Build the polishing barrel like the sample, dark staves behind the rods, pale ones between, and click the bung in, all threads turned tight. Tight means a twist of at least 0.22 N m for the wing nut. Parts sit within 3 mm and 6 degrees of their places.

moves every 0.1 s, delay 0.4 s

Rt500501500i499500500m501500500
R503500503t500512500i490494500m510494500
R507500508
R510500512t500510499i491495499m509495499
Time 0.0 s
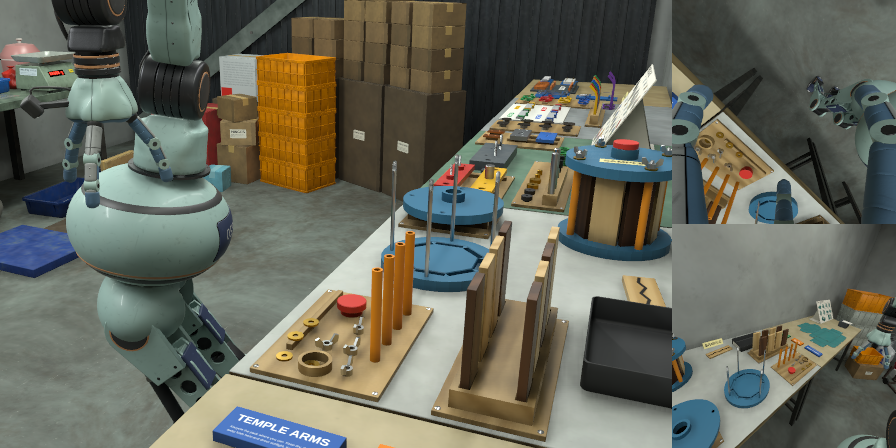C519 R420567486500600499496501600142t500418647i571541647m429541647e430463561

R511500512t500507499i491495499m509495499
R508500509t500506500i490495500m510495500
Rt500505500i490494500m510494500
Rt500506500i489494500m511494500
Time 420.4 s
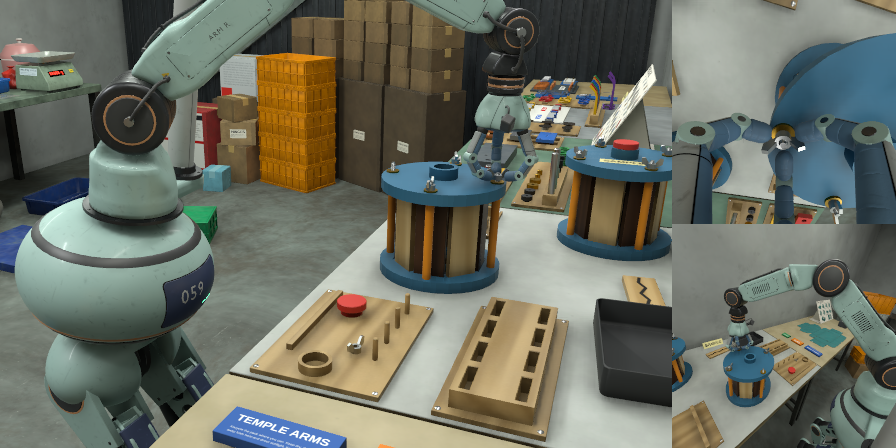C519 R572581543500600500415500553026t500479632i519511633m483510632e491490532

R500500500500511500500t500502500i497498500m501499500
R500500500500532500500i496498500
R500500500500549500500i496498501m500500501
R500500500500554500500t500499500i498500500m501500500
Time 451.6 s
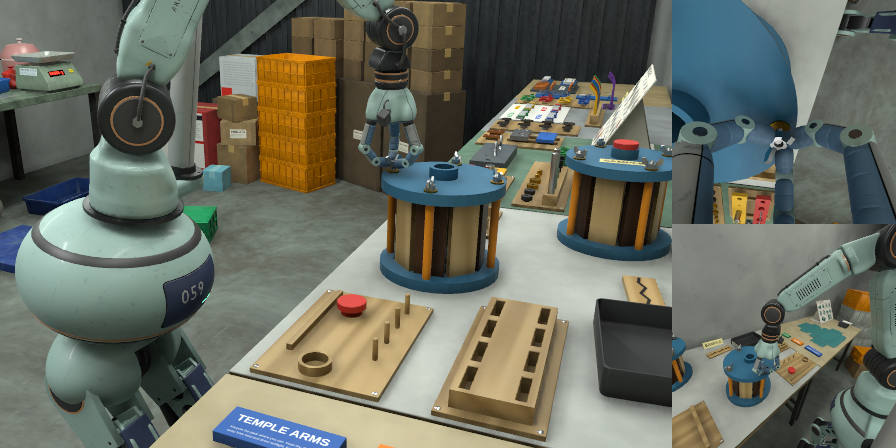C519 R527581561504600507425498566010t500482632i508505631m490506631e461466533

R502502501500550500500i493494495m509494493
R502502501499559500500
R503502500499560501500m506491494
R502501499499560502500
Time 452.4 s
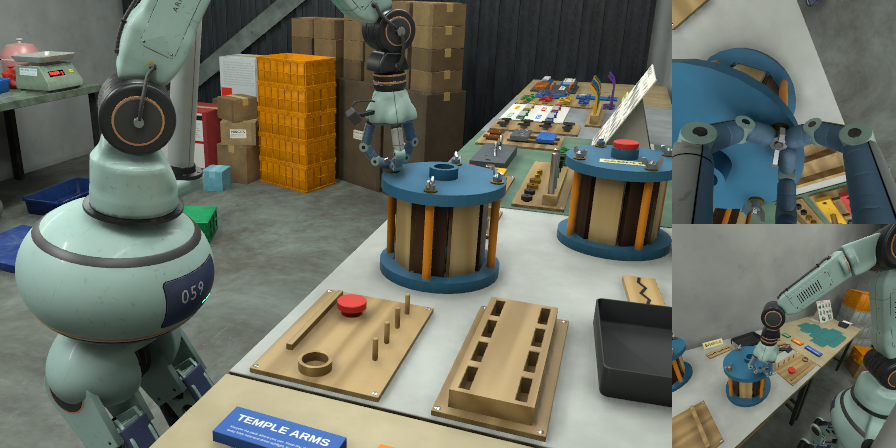C519 R528582562507600501505498600010t500482631i509504631m493508630e461466534

R498502497501560502500t500507496m505489494
R497501497502560501500
R496501498502561501500
R496501499501562500500
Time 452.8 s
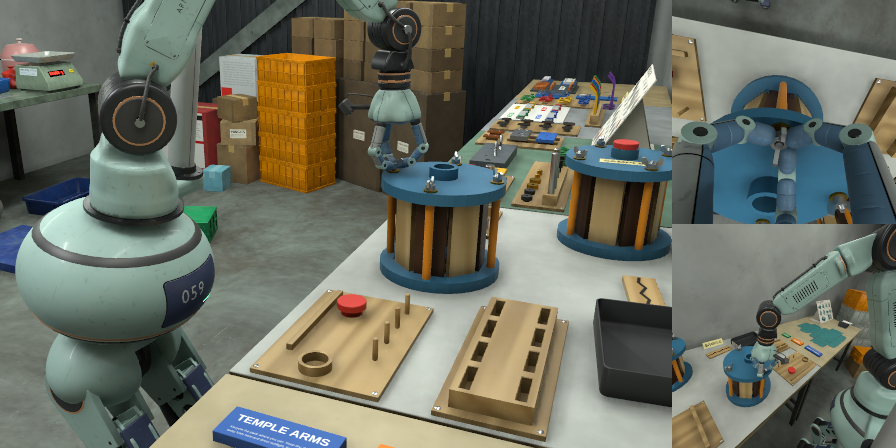C519 R528582561504600498575499566010t500483631i509504632m492508631e463467535

R496502500500560500500i492496494m505488494
R496502500500560500500
R496501501500561500500
R497501502500562500500
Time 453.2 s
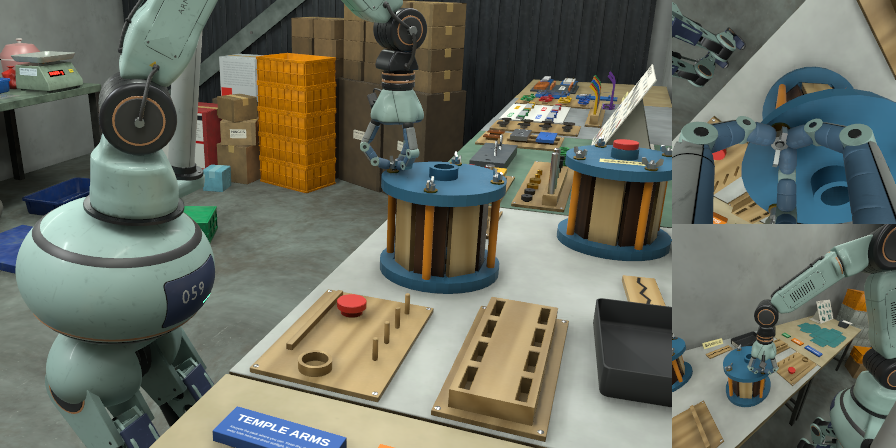C519 R529582561500600500599499483010t500483631i509505632m492508631e464468534

R498501502500561500500
R498501503500561499500
R499501503499560499500t500505497i494497496m505494495
R500501503500561500500t500502499i498499499m501496499
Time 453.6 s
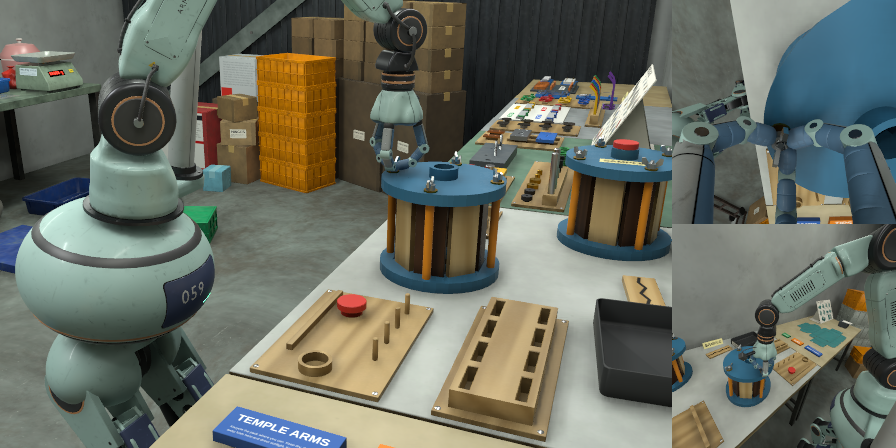C519 R528582560500600500539500408010t500484631i508506632m492508631e463468534

R500501503500557500500t500499500i501500500m499500500
R501501502500535500500t500496500i502501500m497501500
R501501502499513500500t500494500i503502500m495501500
Rt500491501i512507500m486504501
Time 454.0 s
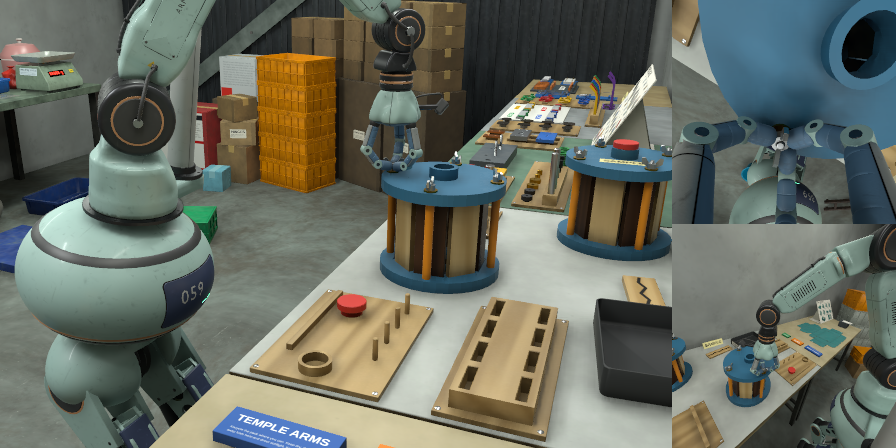C519 R527582560500600500453500412010t500484631i509506632m492509631e463468534

Rt500494501i514508500m484505502
Rt500497501i509505500m484504502
Ri503501501m489501501
Rm499498501
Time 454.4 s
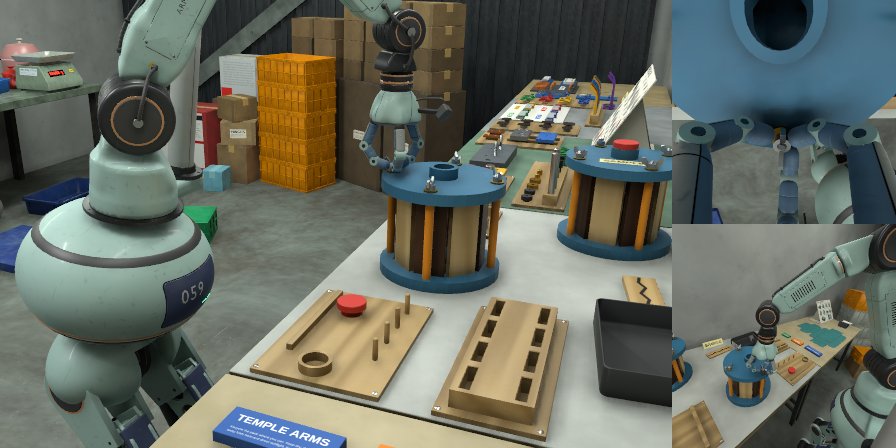C519 R528583560500600500421500439018t500479631i512508632m490512630e464468534

Rm503497500
R500500500500498500500m505497500
R500498500501479500500
R500497500501456500500
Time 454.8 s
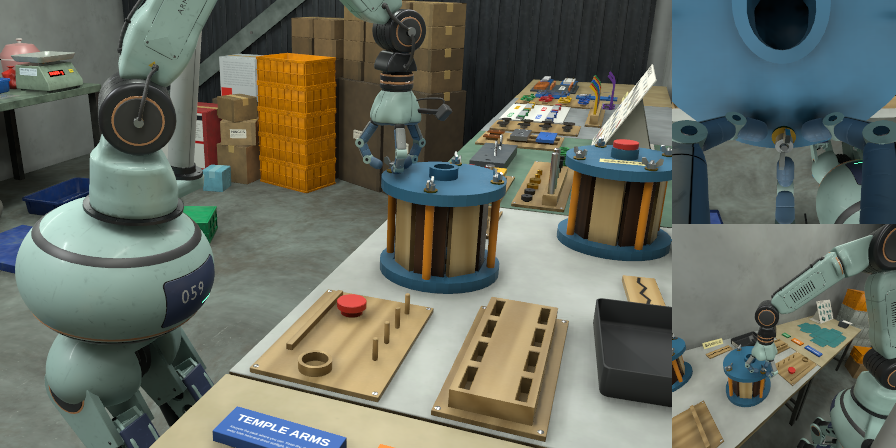C519 R528583561500600500421500439039t500474632i523513632m473516633e464468534

R499497500500445500500
R499497500500442500500
R500498500501442500500
R500499500501441501500
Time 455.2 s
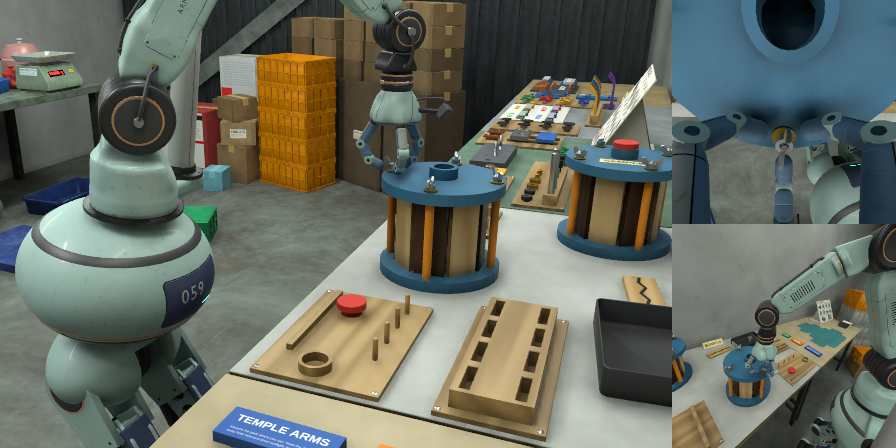C519 R528582561500600500429500430036t500474632i522513633m477513633e463468534

R500500500500442501500
R500500500500443500500
R500500500501441500500
R500500500501441500500
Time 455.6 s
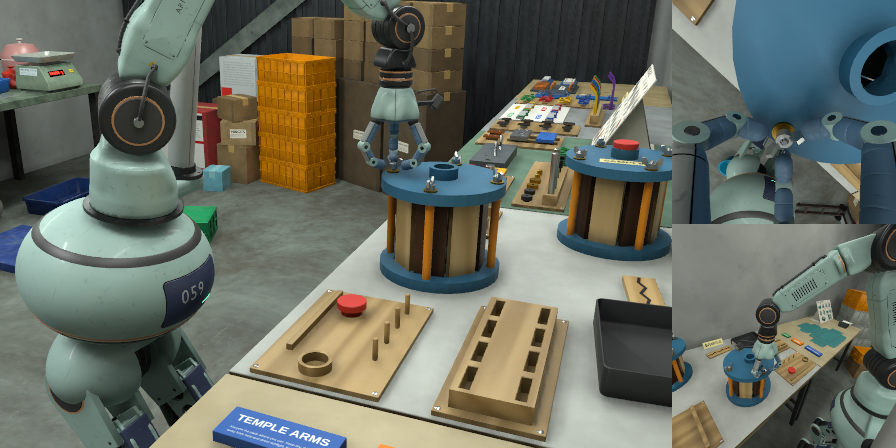C519 R527581560500600500516500401035t500474632i522513633m478513633e462467534

R501500500500442500500
R500500500500442500500
R500500500500443501500
R500500500500443501500
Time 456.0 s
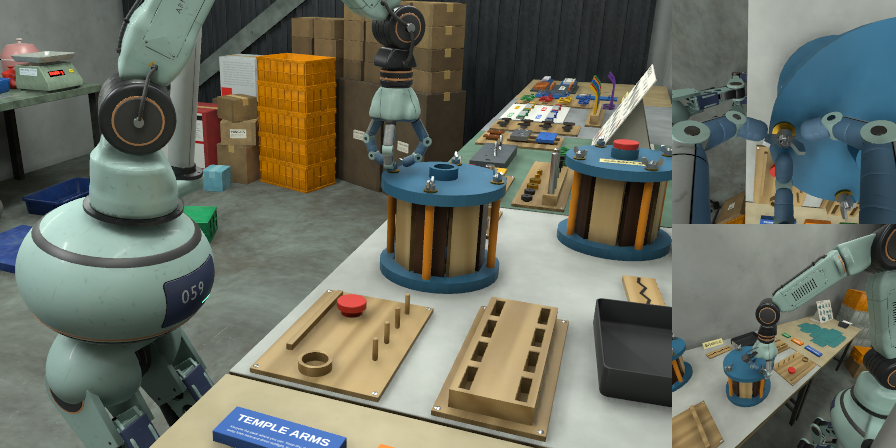C519 R527581561500600500579500439035t500474632i522513633m478513633e462467534

R500500500500442500500
R500500500501441500500
R500500500501441501500
R500500500500442501500
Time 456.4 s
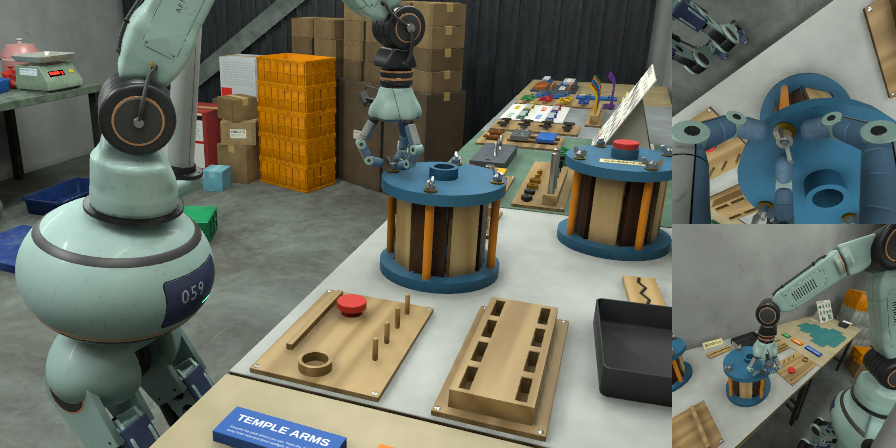C519 R527581560500600500595500531035t500474632i522513633m478512633e463467534

R500500500500442500500
R500500500500441500500
R500500500500442500500
R500500500501442500500
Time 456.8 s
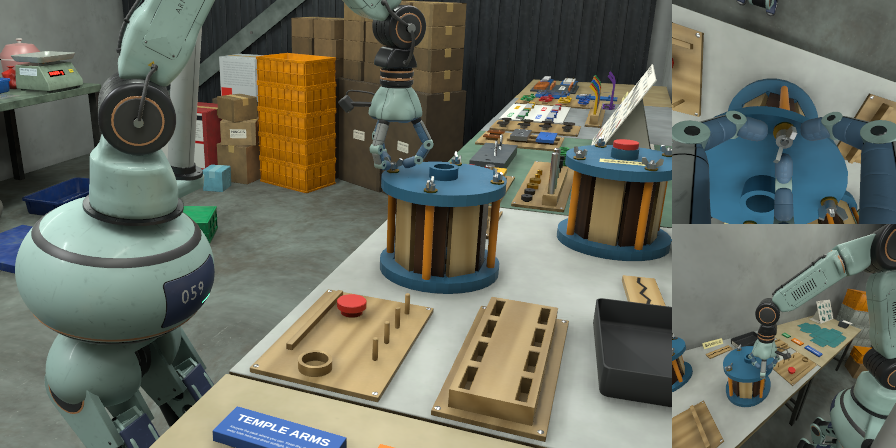C519 R527581560500600500547500588035t500474632i522513633m478512633e463467534

R500500500501442500500
R500500500500442500500t500504501i495497500m504498500
R500500500500441500500t500510501m505498500
R500500500500445500500t500499500i495497500m505498500
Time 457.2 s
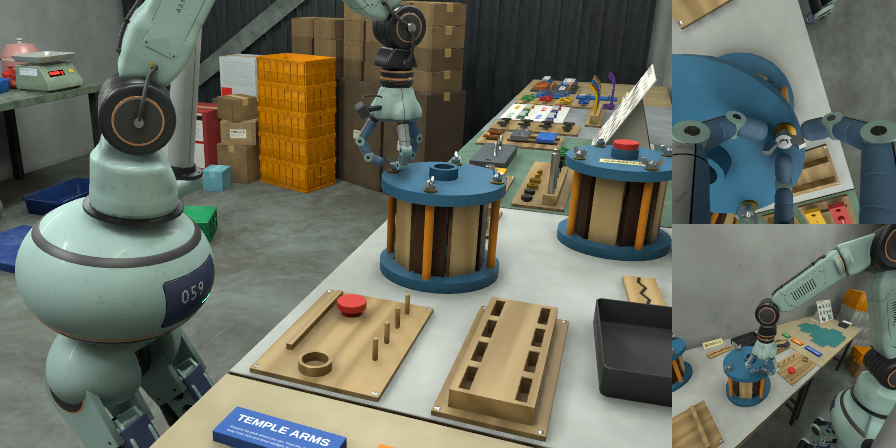C519 R527581561500600500453500588035t500474632i522513633m478512633e463467534

R499500500500464500500i495497500m505497500
Rt500500498i499499499m501499499
R500500500500498500500t500505498i497498497m503498497
Rt500509497i493496495m507496495
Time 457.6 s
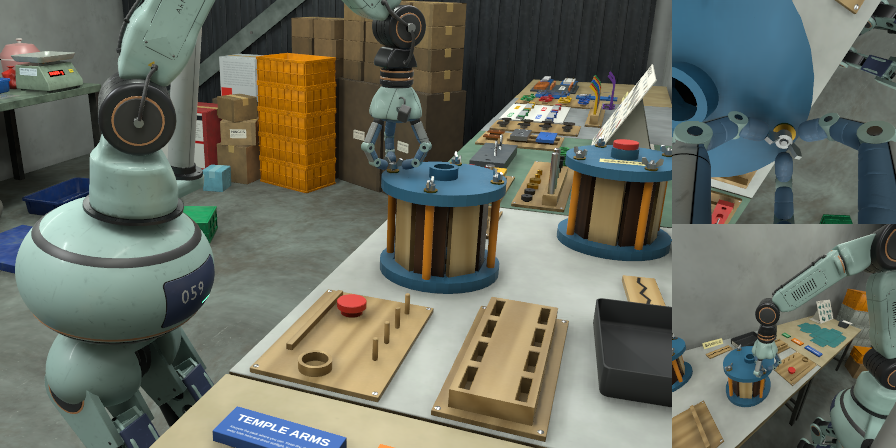C519 R528581560500600500405500532030t500477634i519511633m481511633e463467534

Rt500509495i490495493m510495493
R500500500500503500500t500507497i492495495m510495495
R500500500500522500500t500504499i494497497m507498497
R499500500500544500500t500503499i495497498m504500499
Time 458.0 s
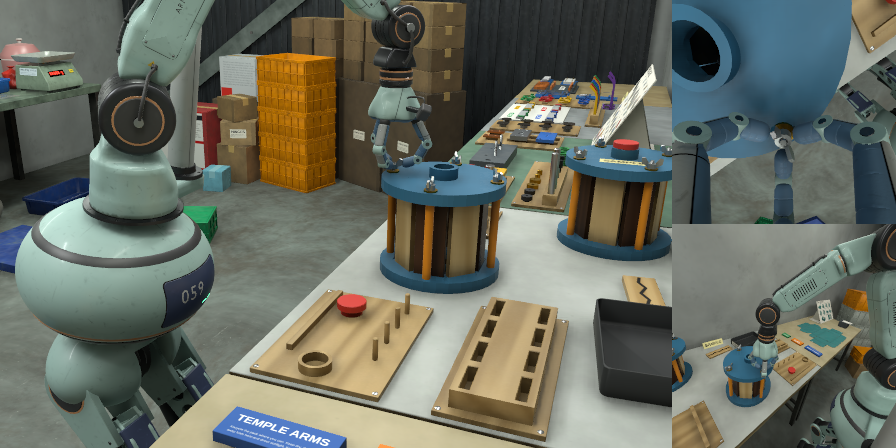C519 R527581560500600500400500501023t500478632i516509632m483509632e462467534

R499500499500555500500i495498498m504500498
R499501499500559500500t500504498i494497497m505499497
R499501500499559500500i493496496m507498496
R499501500499559500500t500505497i492496495
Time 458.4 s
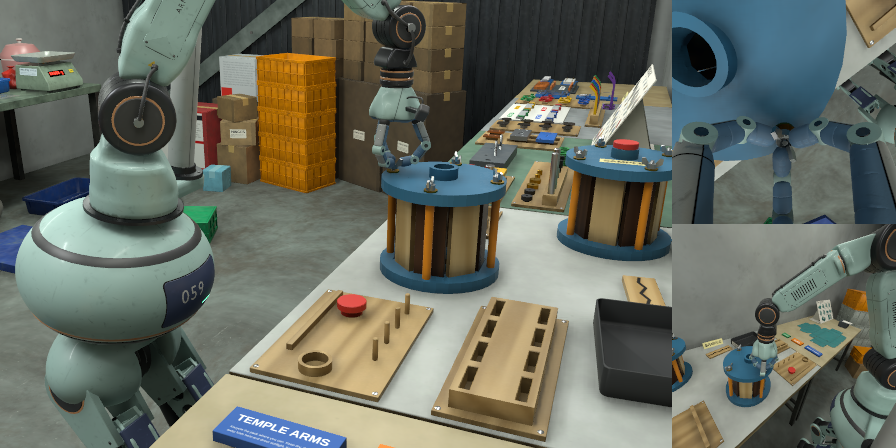C519 R528581561500600500401500514014t500483631i512507630m487505630e463467534

R499501500500558500500
R499500500500559500500i493496496
R500500500500558500500
R500500500499559499500m507499496
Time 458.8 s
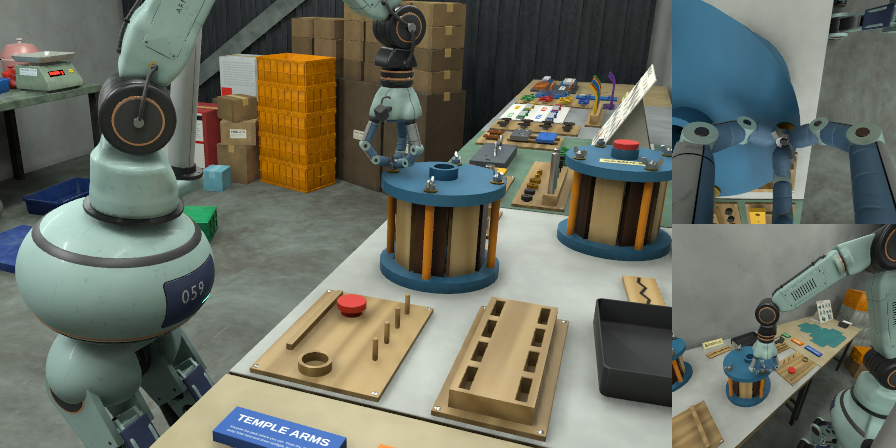C519 R528581561500600500445500584014t500484631i512507630m487505630e463467534

R499500500499558499500t500504498i494497497m506499497
R499501500500559500500t500503498
R500501500500558500500i495497497m505500497
R500500500500558500500t500502499m505500498
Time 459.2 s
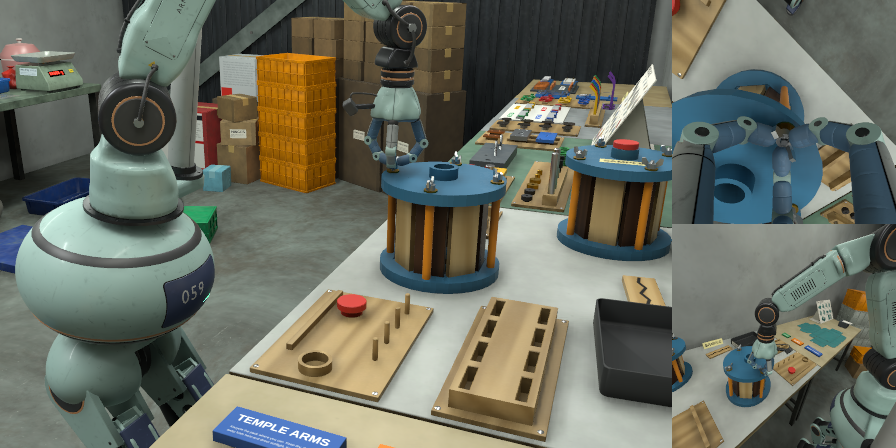C519 R528581560499600500528500596013t500484631i512507630m487505630e463467534

R500500500500558500500i496498498m504500498
R500500500499559500500
R500501500499558500500m503500498
R500501500499558499500t500502499
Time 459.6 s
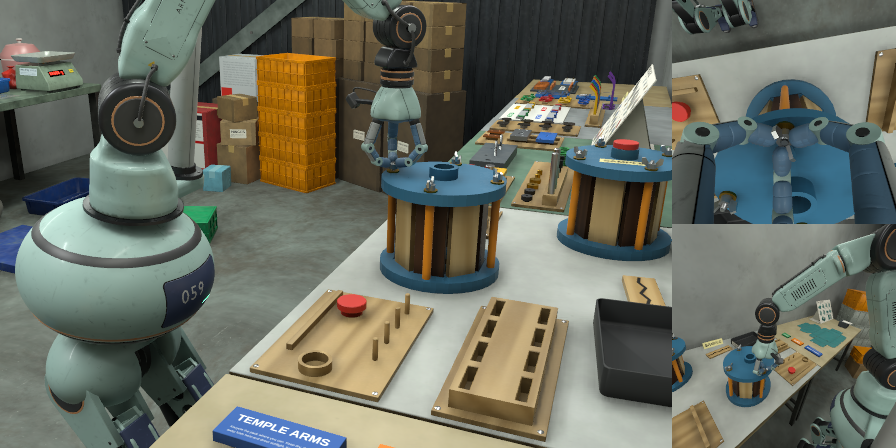C519 R528581560500600500592500540013t500484631i512507630m488505630e463467534

R500500500500559499500
R500500500500558500500
R501501500500559500500
R501501500499558500500
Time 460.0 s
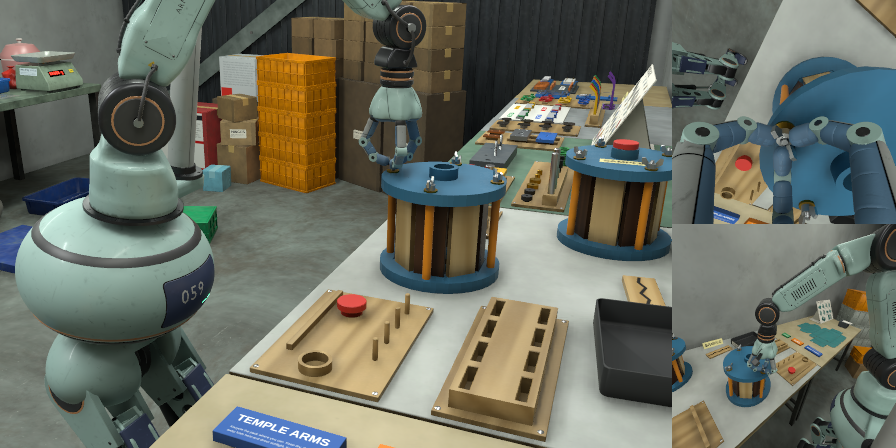C519 R527581560500600500584500446013t500484631i513507630m488505630e463467534

R500500500499559500500
R500500500500559500500
R500500499500559499500t500500499i498500499m501502499
R500500499499555500500t500495501i504503501m495505502
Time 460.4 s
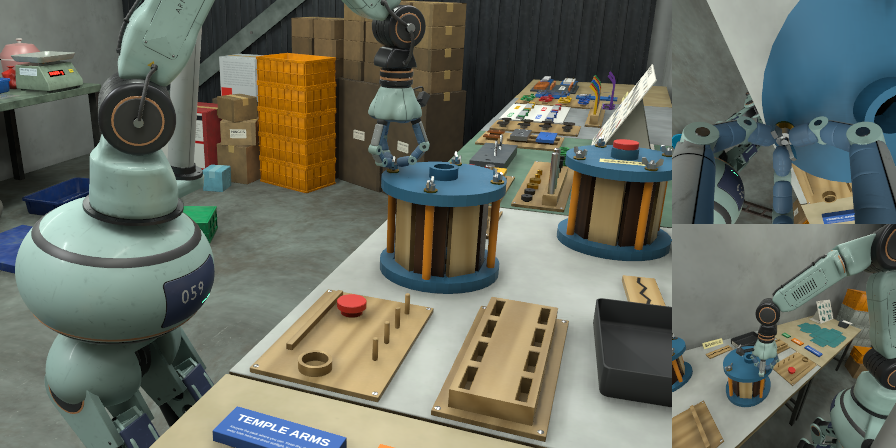C519 R527581561500600500524500403013t500484631i513507630m488505630e462467534

R500500499499537500500t500491502i509506502m491507503
R501500499500515500500t500492502m490507503
Rt500493501
R500501500500500500500t500496500m497502500
